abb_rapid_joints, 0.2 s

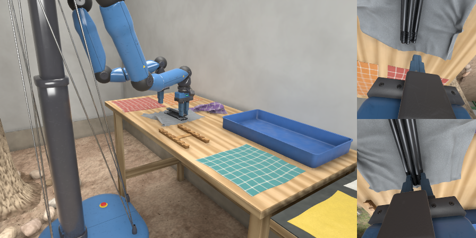R joints -21 18 78 0 -96 -74, 517 -52 37, 0 0 -100, 100 8 0, 23. L joints -14 7 98 0 -106 -73, 468 122 71, 0 1 -100, -100 -7 0, 0. Torso joints 735. Base. Camera -263 -1201 478, 52 79 -32, 84 -54 1
T_ROB_R: MoveAbsJ [-20.7,18.1,77.5,-0.2,-95.8,-73.8], vmax, fine, tool0;
T_ROB_R: g_MoveTo 23.2;
T_ROB_L: MoveAbsJ [-13.7,7.4,98.2,-0.4,-105.8,-72.5], vmax, fine, tool0;
T_ROB_L: g_MoveTo 0.0;
Set_torso [735.4];
Set_base [0.0,0.0,0.0];

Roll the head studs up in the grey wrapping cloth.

T_ROB_R: MoveAbsJ [-20.5,17.9,77.5,0.1,-95.6,-74.0], vmax, fine, tool0;
T_ROB_R: g_MoveTo 14.8;
T_ROB_L: MoveAbsJ [-13.8,7.4,98.3,-0.4,-105.8,-72.5], vmax, fine, tool0;
T_ROB_L: g_MoveTo 0.1;
Set_base [0.0,0.1,0.0];
